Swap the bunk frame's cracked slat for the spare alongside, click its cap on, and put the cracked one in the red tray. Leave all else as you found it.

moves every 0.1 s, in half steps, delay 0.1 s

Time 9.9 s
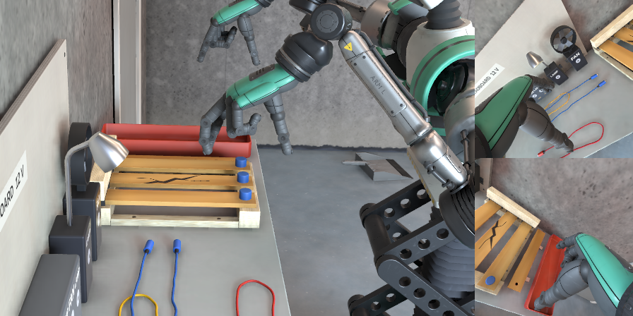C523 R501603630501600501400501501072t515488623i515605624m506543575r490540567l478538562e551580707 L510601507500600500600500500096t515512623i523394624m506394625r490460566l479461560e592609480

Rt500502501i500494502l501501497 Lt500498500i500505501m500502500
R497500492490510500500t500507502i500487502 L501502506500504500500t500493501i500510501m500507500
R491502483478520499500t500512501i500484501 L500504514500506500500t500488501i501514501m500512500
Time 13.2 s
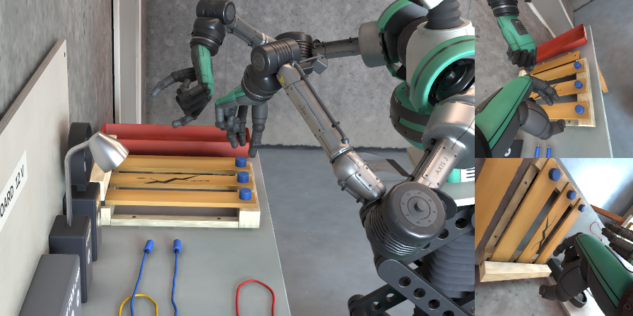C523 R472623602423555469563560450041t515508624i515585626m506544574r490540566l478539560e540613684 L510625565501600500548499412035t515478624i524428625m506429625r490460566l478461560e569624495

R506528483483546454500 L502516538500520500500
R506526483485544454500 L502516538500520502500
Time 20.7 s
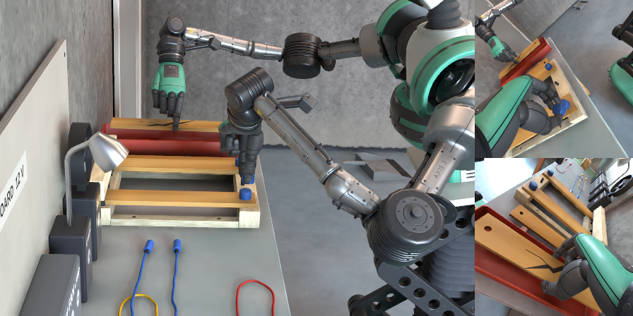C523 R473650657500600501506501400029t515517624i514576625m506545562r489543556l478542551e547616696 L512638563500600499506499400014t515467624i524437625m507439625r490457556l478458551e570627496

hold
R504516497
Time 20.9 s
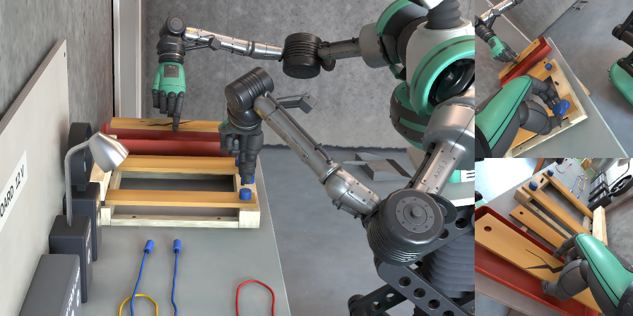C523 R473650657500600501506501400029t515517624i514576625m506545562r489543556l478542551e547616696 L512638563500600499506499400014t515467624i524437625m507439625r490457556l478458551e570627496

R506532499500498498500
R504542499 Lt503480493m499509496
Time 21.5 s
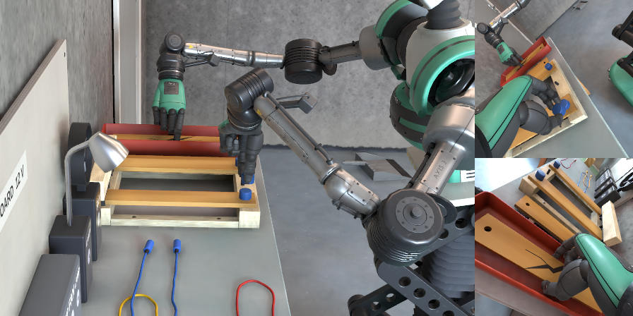C523 R473660657501600501507501400029t515517624i514576625m506545562r489543556l478542551e548619695 L512638563500600499506499400014t515467624i524436625m506439625r490457556l478458551e570627496

hold
Rt500524495
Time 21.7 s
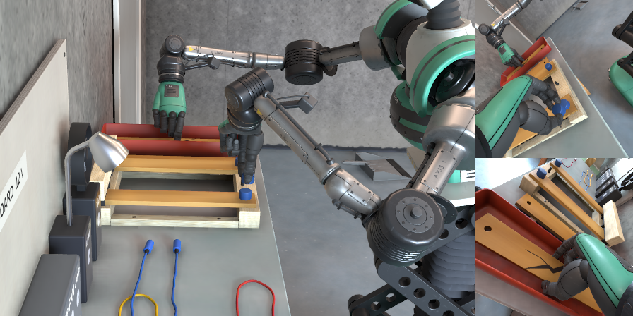C523 R474661657501600501507501400029t515517624i514576625m506545562r489543556l478542551e548620695 L512638563500600499506499400014t515467624i524436625m506439625r490457556l478458551e570627496

hold
hold
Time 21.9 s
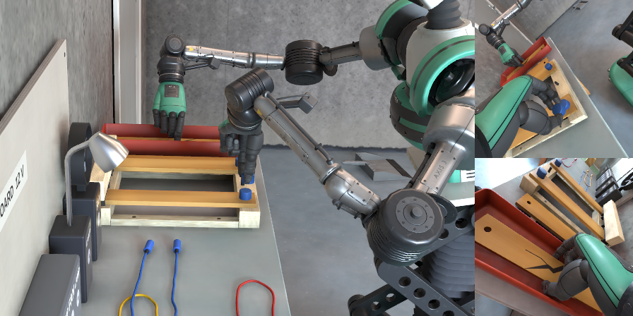C523 R474661657501600501507501400029t514517624i514576625m506545562r489543556l478542551e548620695 L512638563500600499506499400014t515467624i524436625m506439625r490457556l478458551e570627496

hold
hold
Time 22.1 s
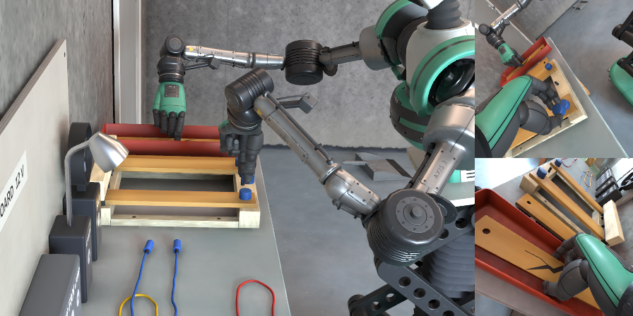C523 R474661657501600501507501400029t513517624i514575625m506545562r489543556l478542551e548620695 L512638563500600499506499400014t515467624i524436625m506439625r490457556l478458551e570627496

R500496500
hold
hold
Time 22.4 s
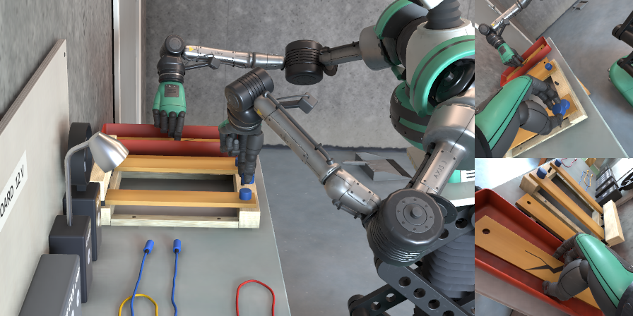C523 R474661657501600501507501400029t513517624i514575625m506545562r489543556l478542551e548620695 L512638563500600499506499400014t515467624i524436625m506439625r490457556l478458551e570627496

hold
R500500500t502512498i502488498
R500502500t501500500i500499500
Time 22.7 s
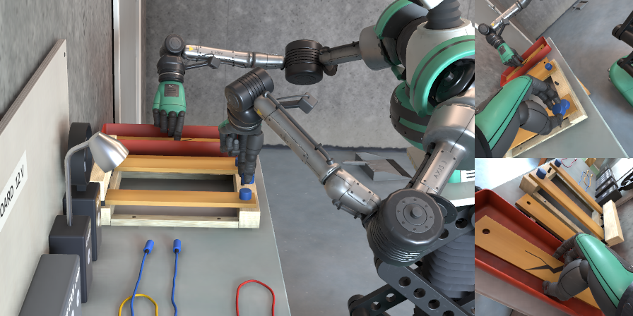C523 R473661657501600501507501400029t513517624i514575625m506545562r489543556l478542551e548620695 L512638563500600499506499400014t515467624i524436625m506439625r490457556l478458551e570627496

Rt500499500i500501500
Rt499499500i499502500
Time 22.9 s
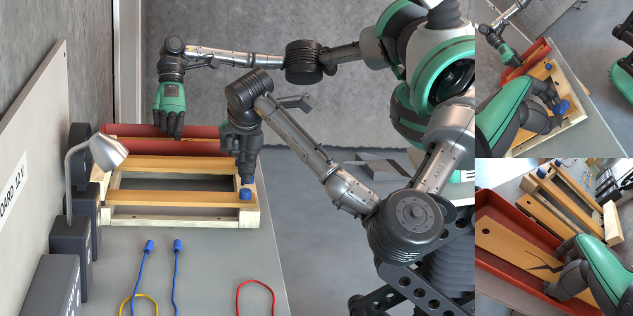C523 R473661657501600501507501400029t513516624i515576625m506545562r489543556l478542551e548620695 L512638563500600499506499400014t515467624i524436625m506439625r490457556l478458551e570627496

R502496500t499499500i500502500
R502492500t500498500i500502500
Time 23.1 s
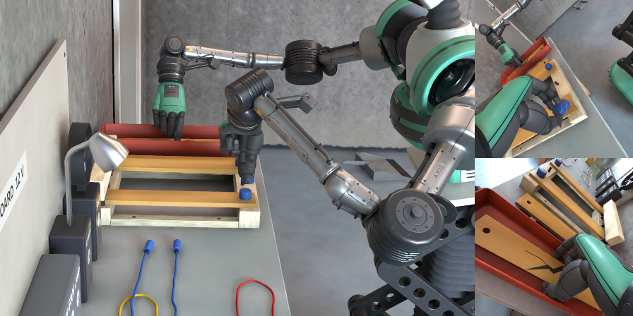C523 R473662657501600501507501400032t513514624i514578625m506545562r489543556l478542551e548620695 L512638563500600499506499400014t515467624i524436625m506439625r490457556l478458551e570627496

R500478500t501497500i501503500m500499504r500498503l501499503
R500460498m500499506r500497504l500499503e496492499
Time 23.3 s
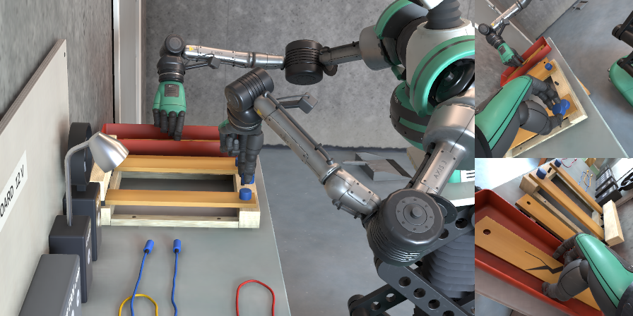C523 R474661657501600501507501400033t513514624i514579625m506545562r489543556l478542551e548620695 L512638563500600499506499400014t515467624i524436625m506439625r490457556l478458551e570627496

R501440492t501495500i500506500m500500506r500498507l501498506e493486497
R501432480t501496500m500500506l500499503e489482494
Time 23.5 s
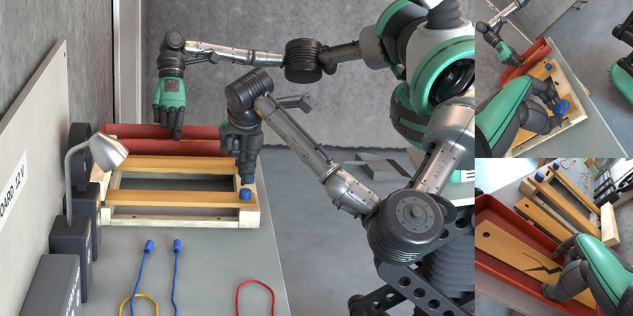C523 R473657657501600501507501400036t514512624i515581625m506544566r490541559l478541553e548619695 L512638563500600499506499400014t515467624i524436625m506439625r490457556l478458551e570627496

R496450448i500503500m500500506r500500504l500500503
R493478414t501499500l500500502
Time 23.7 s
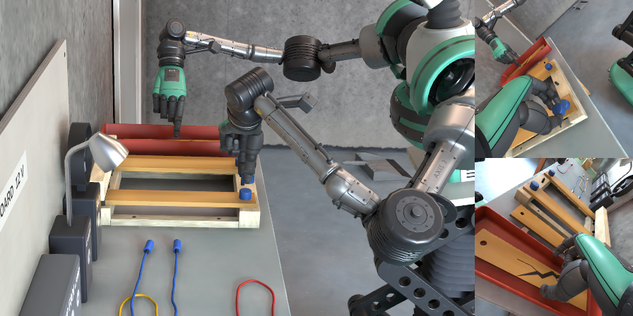C523 R473650655501600501507501400040t514509624i515585626m506544570r490540563l478540556e547617695 L512638563500600499506499400014t515467624i524436625m506439625r490457556l478458551e570627496

R492496396500502500500r500500502 L500498498
R493504398
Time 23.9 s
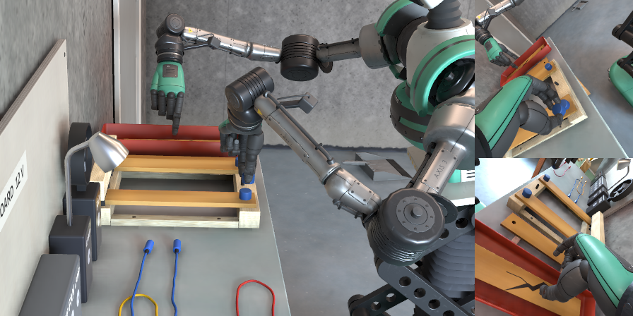C523 R473647646501600501507501400042t515508624i515585626m506544573r490540564l478540557e545616691 L512638563500600499506499400014t515467624i524436625m506439625r490457556l478458551e570627496

R497514424l501500501
R499518454500500500500 Lt502480493i497513496m500508497
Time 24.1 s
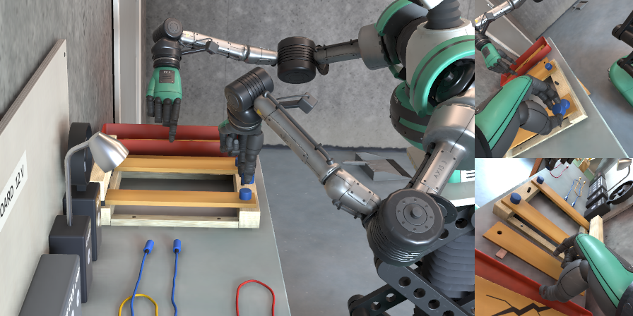C523 R472647638501600501506501400042t515508624i515585626m506544574r490540565l478540558e542617686 L512638563500600499506499400014t515467624i524436625m506439625r490457556l478458551e570627496

R499514480
Rl500499501
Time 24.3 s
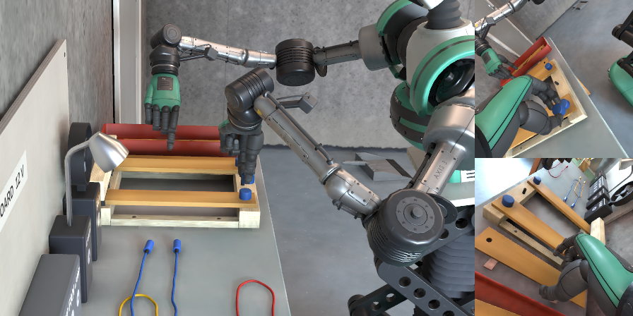C523 R472649630501600501506501400042t515508624i515585626m506544574r490540566l479540559e542617683 L512638563500600499506499400014t515467624i524436625m506439625r490457556l478458551e570627496

R500500500
hold
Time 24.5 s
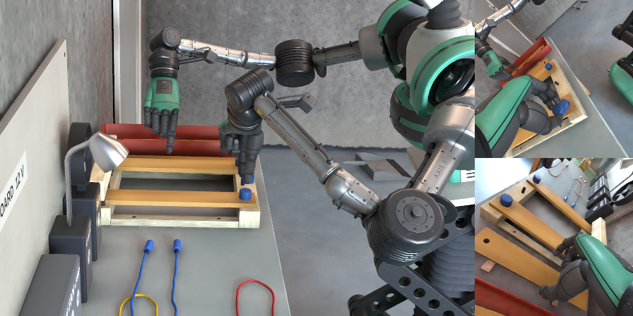C523 R472650629501600501506501400042t515508624i515585626m506544574r490540566l478539560e541617682 L512638563500600499506499400014t515467624i523436625m506439625r490457556l478458551e570627496

R500502500
R500514502
R500528502
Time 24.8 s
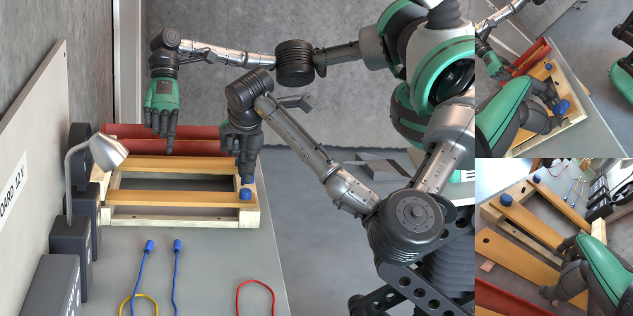C523 R472651629501600501506501400042t515508624i515585626m506544574r490540566l478539560e541617682 L512638563500600499506499400014t515467624i523436625m506439625r490457556l478458551e570627496

R500536502500502500500
R500536502t500503500i500498500
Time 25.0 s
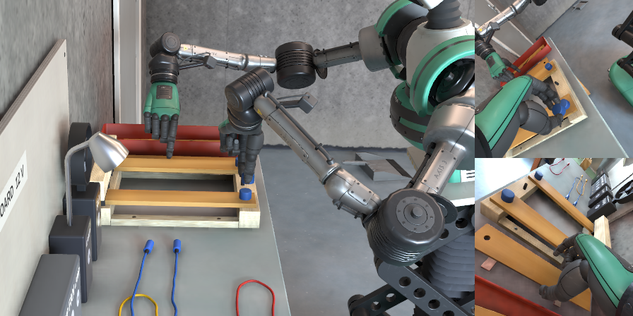C523 R472653629501600501506501400042t515508624i515585626m506544574r490540566l478539560e542618682 L512638563500600499506499400014t515467624i523436625m506439625r490457556l478458551e570627496

R500532502t500505500i500495500
R500528500t500505500
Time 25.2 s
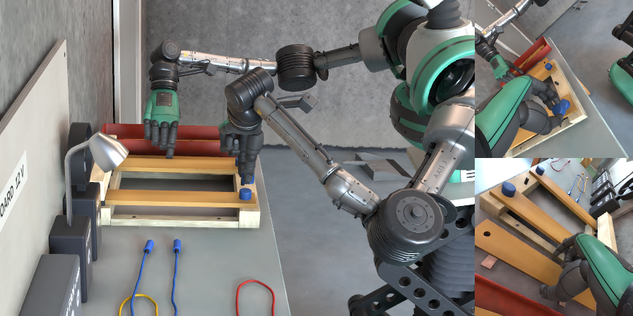C523 R472658629501600501505501400040t515509624i515584626m506544574r490540566l478539560e542620682 L512638563500600499506499400014t515467624i523436625m506439625r490457556l478458551e570627496

R500516498t500504500i500495500
Rt500504500i500495500
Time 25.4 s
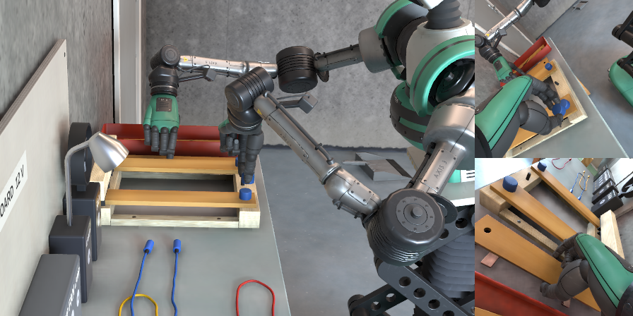C523 R472661629501600501505501400035t515512624i515581626m506544574r490540566l478539560e543621682 L512638563500600499506499400014t515467624i523436625m506439625r490457556l478458551e570627496

Ri500495500
Rt500504500i500495500 Lt501480492m501507497
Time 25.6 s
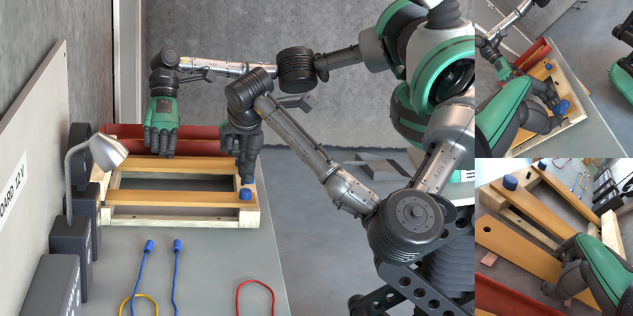C523 R472661629501600501505501400032t515514624i515578626m506544574r490540566l478539560e543621682 L512638563500600499506499400014t515467624i523436625m506439625r490457556l478458551e570627496

Ri500495499
Rt501513499i502487498m500500498r500500498l501501498
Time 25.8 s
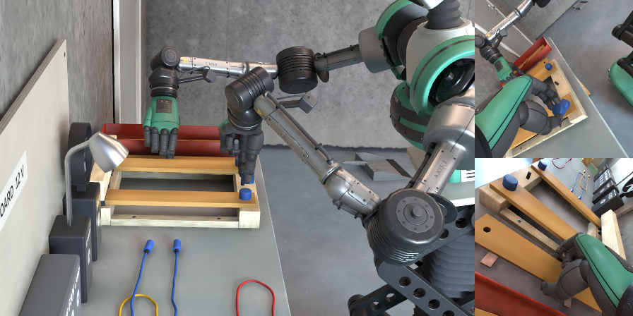C523 R472661629501600501505501400031t515515624i515577626m506544574r490540566l478539560e543621682 L512638563500600499506499400014t515467624i523436625m506439625r490457556l478458551e570627496

Rt502522496i503479495m500500497r500500497
Rt502523495i503478495m500500497l501501497
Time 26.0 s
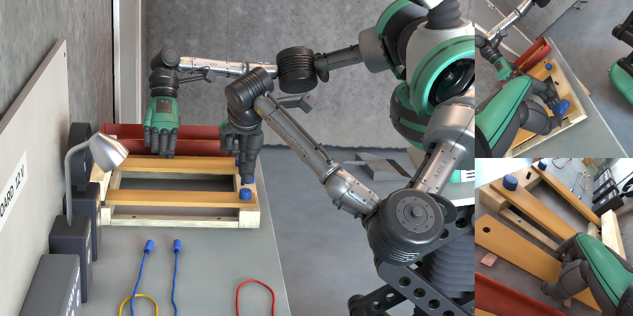C523 R472661629501600501505501400030t515515624i515576625m506544573r490540565l479539558e543621682 L512638563500600499506499400014t515467624i523436625m507439625r490457556l478458551e570627496

R502496502t502524495i502477494m500500497r500500497
R508484501i502476494m500500497r500500497l501500498
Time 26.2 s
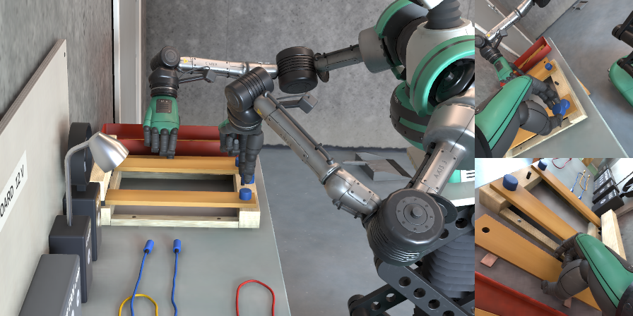C523 R472661629501600501505501400028t515516624i516575625m506544571r490540563l479540557e543621682 L512638563500600499506499400014t515467624i523436625m507439625r490457556l478458551e570627496

R516470500m500500497l500500498
R533454501m500500497r500500497l500500498
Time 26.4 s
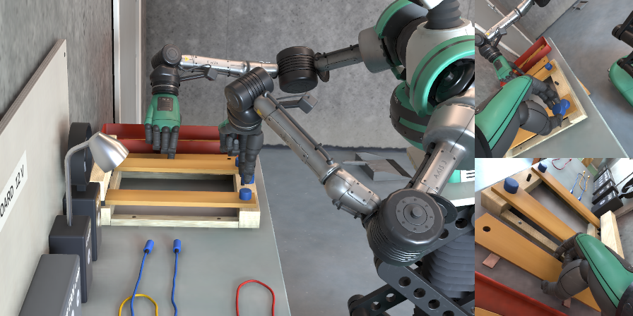C523 R473659629501600501505501400028t515516624i515575625m506544569r490540561l479540556e543621683 L512638563500600499506499400014t515467624i523436625m507439625r490457556l478458551e570627496

R547442501
R554436496500498498500m500500497r500501497l500501498
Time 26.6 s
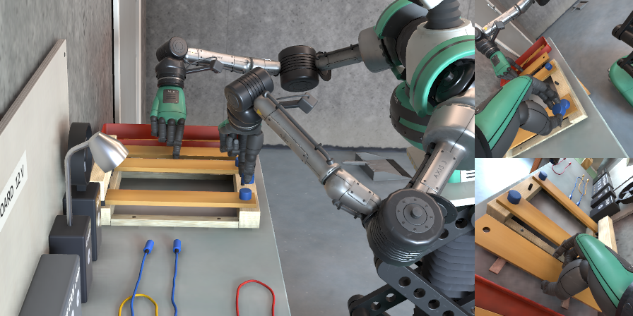C523 R477654630501600501505501400029t515516624i515575625m506544567r490540560l479540554e544621686 L512638563500600499506499400014t515467624i523436625m507439625r490457556l478458551e570627496

R552438484499496496500
R537454452499492494500m500500497r500501498l500501498
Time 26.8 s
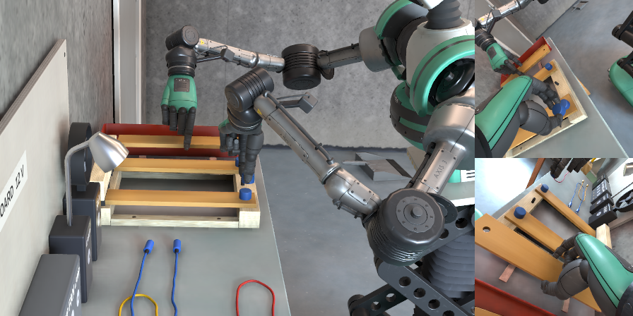C523 R482647629501600501506501400029t515516624i515575625m506544565r490541558l478541553e546621690 L512638563500600499506499400014t515467624i523436625m507439625r490457556l478458551e570627496

R520474420501486492500
R508490402500484490500
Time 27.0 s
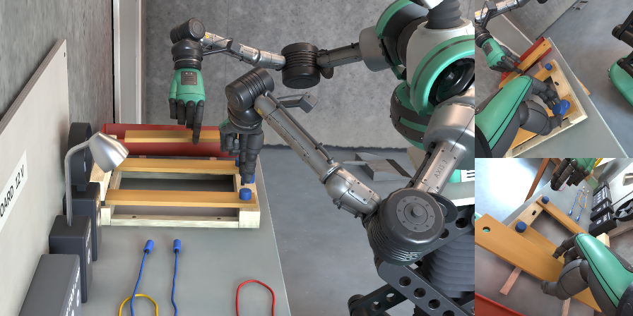C523 R486643623503600501510501400029t515516624i515575625m506544564r490541557l478541552e546621690 L512638563500600499506499400014t515467624i523436625m507439625r490457556l478458551e570627496

R501496397500484490500m500501499r500501499l500501499
R499502401500484490500
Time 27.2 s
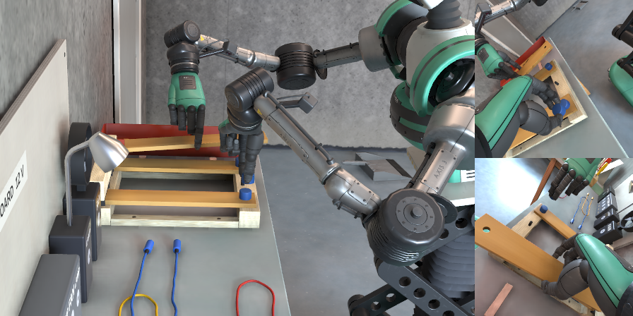C523 R487643612507600502516501401029t515516624i515575625m506544563r490541557l478541552e542619682 L512638563500600499506499400014t515467624i523436625m507439625r490457556l478458551e570627496

R497508411501484492500e473468417
R493520440501490494500e485474438
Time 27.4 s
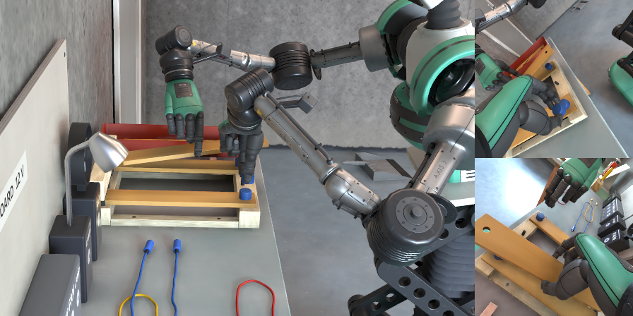C523 R487643602511599503522500402029t515516624i515575625m506545562r490542556l478542551e538616672 L512638563500600499506499400014t515467624i523436625m507439625r490457556l478458551e570627496

R490526471501496494500e494486458
R493518491
